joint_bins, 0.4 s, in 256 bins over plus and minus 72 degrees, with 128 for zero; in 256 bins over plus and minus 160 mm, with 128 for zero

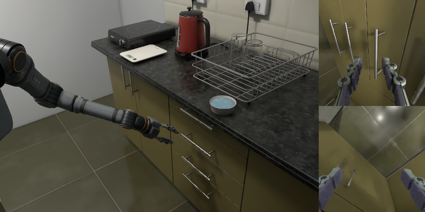R joints 52 0 56 0 -107 0, 641 -216 252, 0 0 -100, 0 100 0, 106. L joints -16 39 91 -5 -37 -22, 492 514 91, 66 41 -63, 45 46 76, 40. Torso joints 617. Camera 666 -417 837, -19 83 -53, 98 19 -7

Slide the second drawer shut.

done
